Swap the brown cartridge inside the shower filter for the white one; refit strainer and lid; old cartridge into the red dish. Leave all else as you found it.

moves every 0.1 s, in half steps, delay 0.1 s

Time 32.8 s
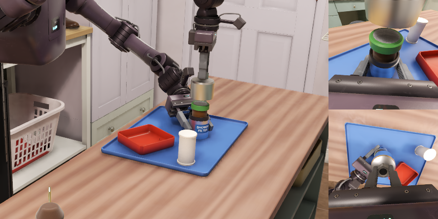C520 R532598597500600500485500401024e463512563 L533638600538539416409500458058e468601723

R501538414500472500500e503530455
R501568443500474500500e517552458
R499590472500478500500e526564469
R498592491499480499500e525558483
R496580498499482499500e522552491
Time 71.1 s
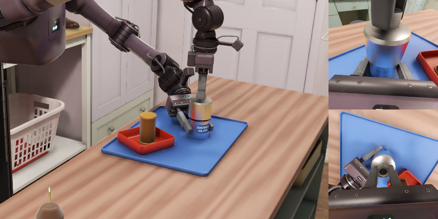C520 R531614603499600500474499404024e471527563 L533638600539539417409500458058e468601723

R500500500500604497500e503504503
R500500500500604497500e503504503
R499500499500606497500e503504503
R499500499500606497500e503502503
R499500499500604497500e503502503
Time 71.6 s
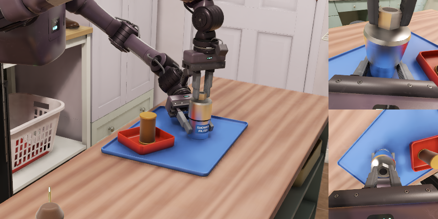C520 R531614603499600500405499469024e471527563 L533638600539539416409500458058e468601723

R499500499500604497500e503504503
R497500500499606499500e503506503
R497500500499606499500e504506504
R500500500499604499500e502502506
R499500499500604497500e504504504
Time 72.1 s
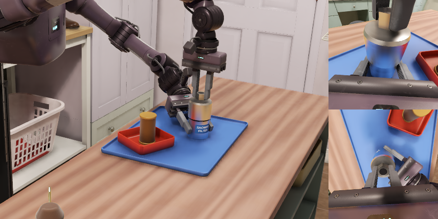C520 R531615603499600500422499563024e471527563 L533638600539539416409500458058e468601723

R497500500500606497500e503504503
R497500500499604499500
R497500500499604499500e505506506
R497500500499598499516
R497500500499560499500
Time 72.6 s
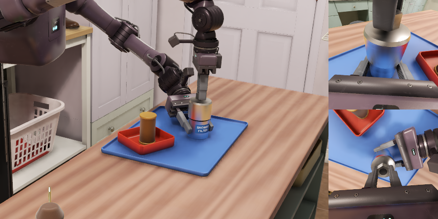C520 R532615603500600500509500600024e471528562 L533638600539539416409500458058e468601723

R497500500499522499500
hold
hold
hold
R497498500501492499500e501496507
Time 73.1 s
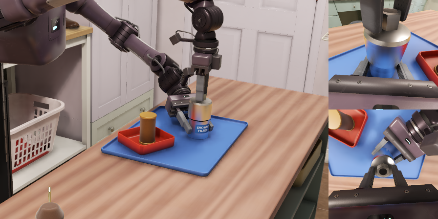C520 R532615603500600499527501596040e472529562 L533638600538539416409500458058e468601723

R497498500500456500500e497490508
R496498498500420500500
R496498501500404500500e496480517
R497498500500400500500
R497498500500400500500
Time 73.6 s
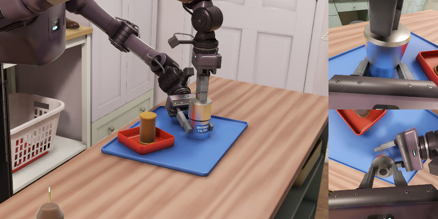C520 R532615603500600500468500595040e470524564 L533638600538539416409500458058e468601723

R497498500500400500500
R497498500500400500500e501494513
R497498500500398500500e504504507
R496500498500400500500e504506504
R496498498500400500500e502504506
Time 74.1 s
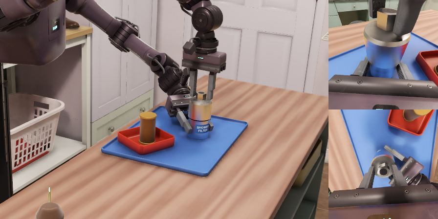C520 R532615603500600500404500529040e469521565 L533638600538539416409500458058e468601723

R497498500500400500500e504504507
R497498500500400500500e505506506
R497498500500398500500e505506506
R497498500500398500500e504506504
R497498500500400500500e502504506
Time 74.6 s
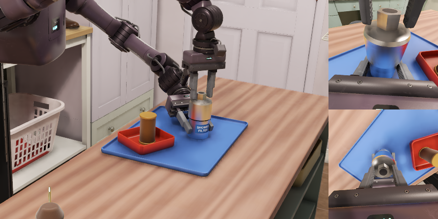C520 R532615603500600500421500438040e469522565 L533638600538539416409500458058e468601723

R497498500500400500500
R497498500500400500500e502502506
R497498500500406500500e504508502
R497500500500442500500
R496500498500480500500
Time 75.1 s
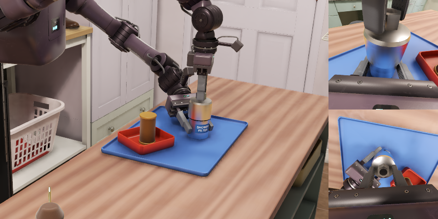C520 R532615603500600500498500400040e469521566 L533638600538539416409500458058e468601723

R496498498
hold
hold
hold
R497498500500458500500e505508503
R497498500500416500500
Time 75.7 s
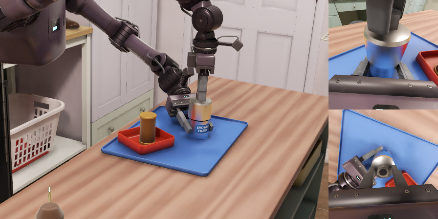C520 R532615603500600500505500400040e469521565 L533638600538539416409500458058e468601723

R497498500500400500500e502504506
R497498500500406500500e506512500
R497498500500442500500
R497500500500480500500
hold
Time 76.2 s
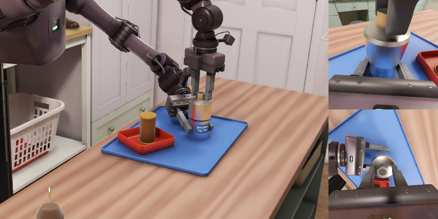C520 R532615603500600500570500428040e469521565 L533638600538539416409500458058e468601723

R497498500500500500460
hold
hold
hold
hold
hold
